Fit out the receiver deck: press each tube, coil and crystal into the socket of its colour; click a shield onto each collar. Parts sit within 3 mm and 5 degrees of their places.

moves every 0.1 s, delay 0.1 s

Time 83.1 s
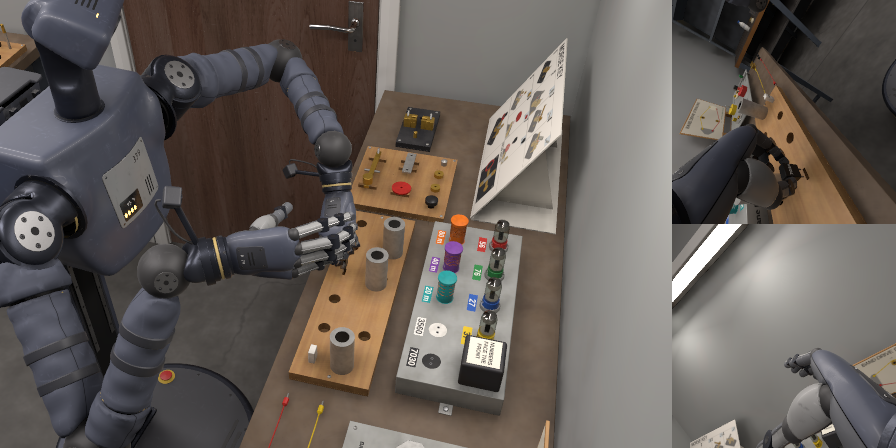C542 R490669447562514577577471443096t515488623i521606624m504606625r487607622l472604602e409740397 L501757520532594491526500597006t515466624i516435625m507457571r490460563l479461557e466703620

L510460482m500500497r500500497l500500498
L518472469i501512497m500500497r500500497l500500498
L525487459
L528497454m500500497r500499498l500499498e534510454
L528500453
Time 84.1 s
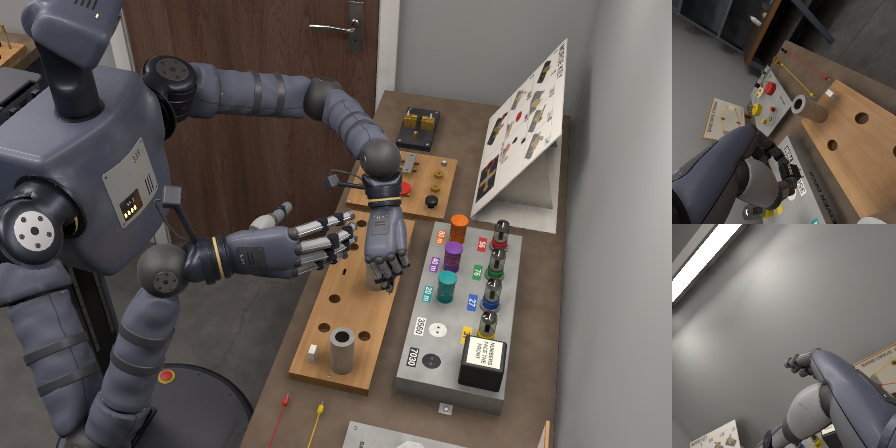C542 R490669447562514577577471443096t515488623i521606624m504606625r487607622l472604602e409740397 L525742480531595492526500597006t515466624i515436625m507455563r490459557l478459551e492709577

L528501454
L526505457
L522518465
L516527476
L508528489e497508486
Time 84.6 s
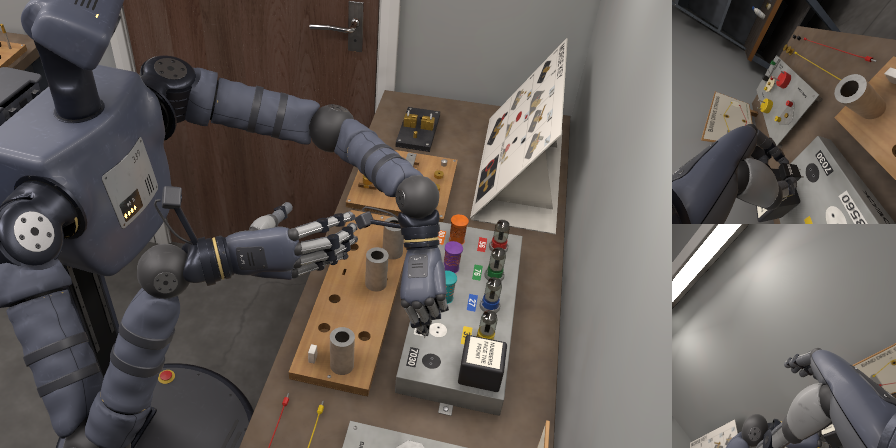C542 R490669447562514577577471443096t515488623i521606624m504606625r487607622l472604602e409740397 L538747458531595492526500597006t515466624i515436625m507455563r490458556l478459551e494710552

L502522498
hold
L500503501
L500500500
hold
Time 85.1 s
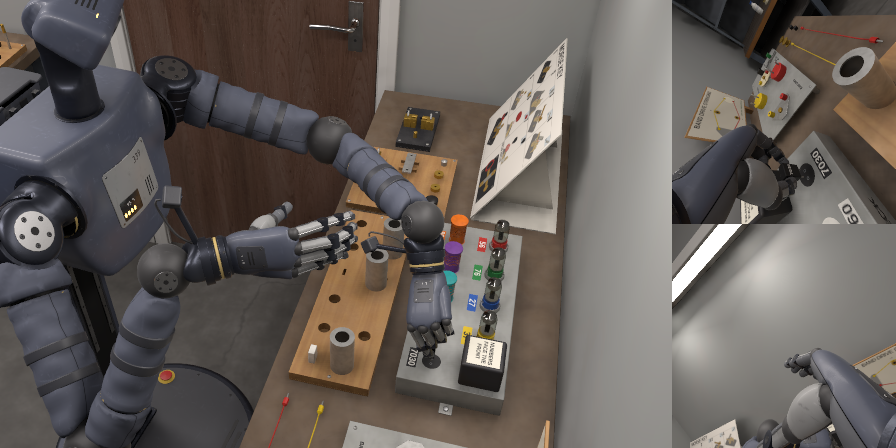C542 R490669447562514577577471443096t515488623i521606624m504606625r487607622l472604602e409740397 L539754457532594492526500597006t515466624i515436625m507455563r490458556l478459551e494712552

hold
L501502502498501500500
L502505503497502501500
L502506502
L501505500
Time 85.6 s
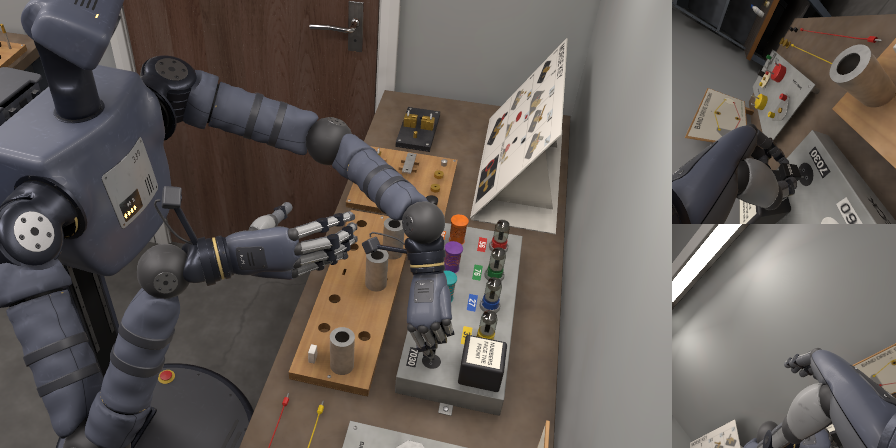C542 R490669447562514577577471443096t515488623i521606624m504606625r487607622l472604602e409740397 L540755457531594489527503596006t515466624i515436625m507455563r490458556l478459551e493713552

L499506500
L499507500
hold
L500501500
L500500500
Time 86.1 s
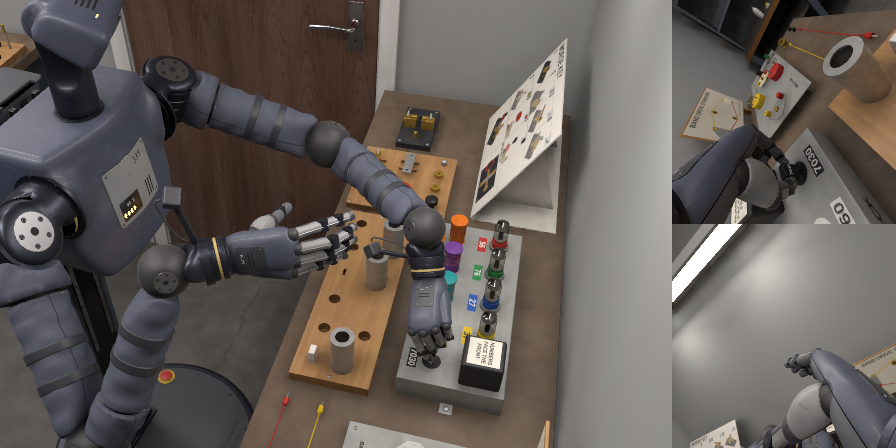C542 R490669447562514577577471443096t515488623i521606624m504606625r487607622l472604602e409740397 L540758457531594488527503596006t515466624i515436625m507455563r490458556l478459551e493714552

hold
Lt501484495i503518494r500499500
L500501500t503469486i506532485m500500502r500500501l501500501
L500503500t506454472i510545470
L500505500t507453470i510546469m500500501
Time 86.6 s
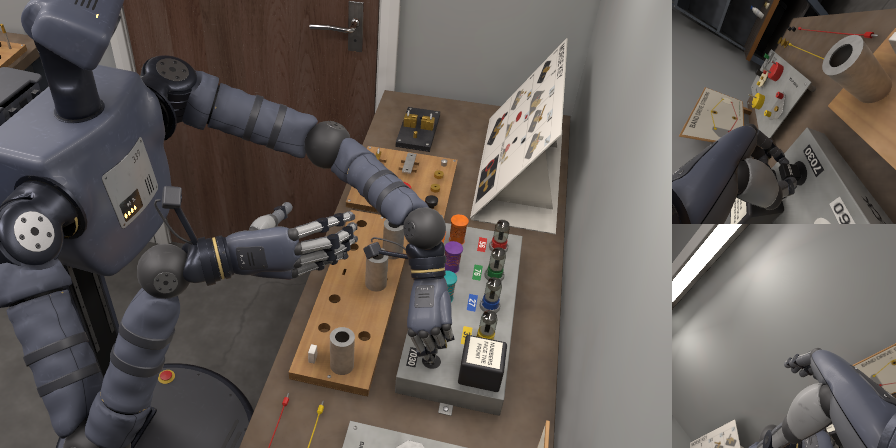C542 R490669447562514577577471443096t515488623i521606624m504606625r487607622l472604602e409740397 L540759457531594488527503596005t515466624i516437625m507456564r490458557l479459552e493715552

L500506500t508453470i510546469m500500499r500499499
L500509500t508454471i510547469l500500499
L500513499t508456472i511548468
L500515499
L500517499t508458473m500499499
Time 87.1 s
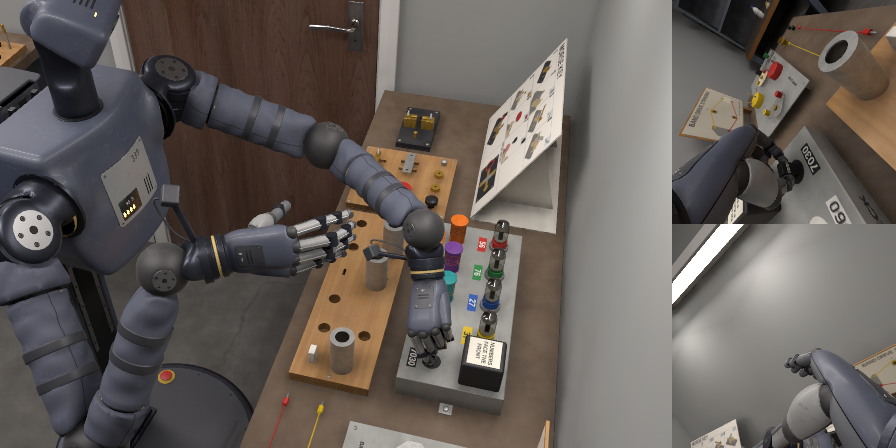C542 R489669448562514577577471443096t515488623i521606624m504606625r487607622l472604602e409740397 L540760458532594488527504596003t514462623i515434624m507456563r490457556l478459551e492716552

L500517498t509456471i511548471
hold
hold
hold
L499504498t508461477i509544478r500499499l500499500
L499497498t506467483i507538484
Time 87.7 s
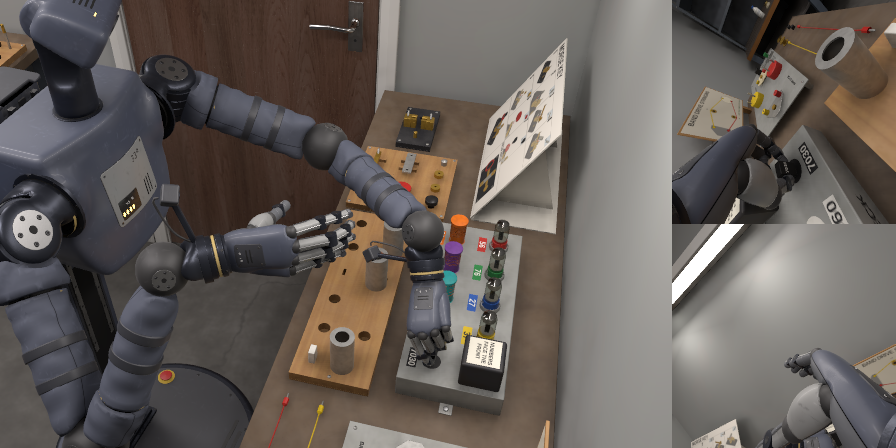C542 R489669448562514577577471443096t515488623i521606624m504606625r487607622l472604602e409740397 L540761458532594488527504596003t513462622i515433624m507455562r490457556l478458551e492716552

L500496497501501501500t505474488i506532488
Lt504476490i505528490
Lt503477491i504523492
Lt503478491i504521493
Lt502483494i503515495
